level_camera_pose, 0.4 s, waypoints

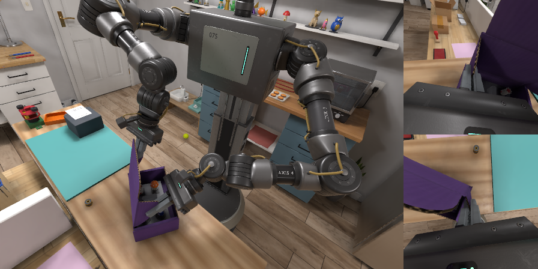R -170 483 465, -27 94 -18, -82 -13 56, 3. L -93 508 277, -79 46 -41, -47 -2 88, 2. Base. Camera 1510, 6 63 77, 100 -9 0
R457621366473594482418487556003 L477627319421546459453498588002 B500500500

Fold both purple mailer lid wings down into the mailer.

R455621363475596485437495578004 L476626320424551459452499588000
